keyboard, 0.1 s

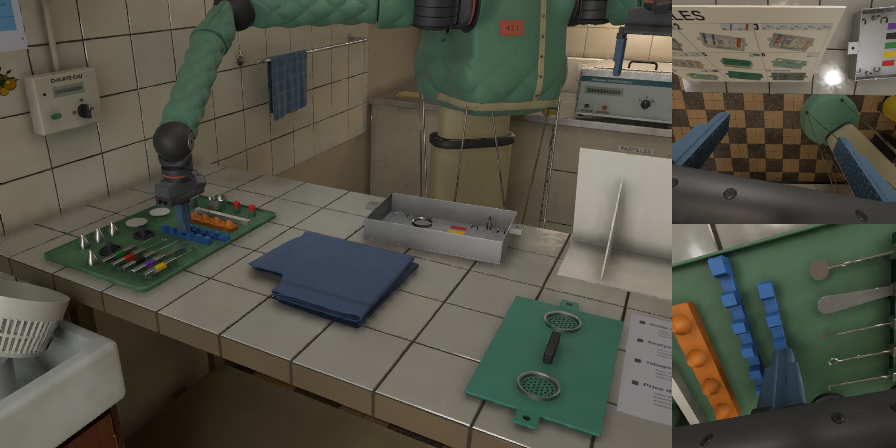R -359 555 1268, 1 100 1, -50 1 -87, 0. L 625 192 1198, 0 100 0, -74 0 67, 110. Base. Camera 589, 0 40 92, 100 0 0

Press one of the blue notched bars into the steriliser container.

R> a1 r5 z24
